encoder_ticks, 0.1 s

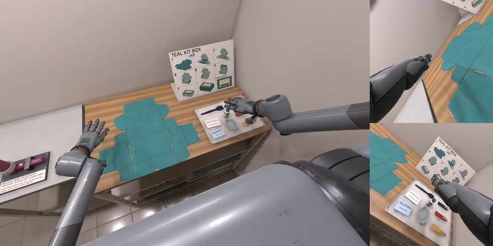R joints -36 103 -18 120 -4 -18 100, 404 -408 1030, 0 0 -100, 100 0 0, 28, tips 58 103 74, 33 143 96, 6 153 102, -22 144 97. L joints -7 25 -22 102 -4 -34 13, 555 245 963, 34 14 -93, -90 33 -28, 29, tips 58 -103 74, 33 -143 96, 6 -153 102, -22 -144 97. Torso joints 871. Base. Camera 115 -26 1613, 51 -20 -84, -36 -93 0
1636,3220,1845,3414,1998,1849,3190,28,58,103,74,33,143,96,6,153,102,-22,144,97,1969,2337,1799,3205,2005,1659,2198,29,58,-103,74,33,-143,96,6,-153,102,-22,-144,97,871,0,0,2048

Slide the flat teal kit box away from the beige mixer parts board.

1635,3221,1847,3414,1998,1849,3191,28,58,103,74,33,143,96,6,153,102,-21,144,97,1938,2325,1819,3212,2061,1604,2271,29,58,-103,74,33,-143,96,6,-153,102,-22,-144,97,871,0,0,2048
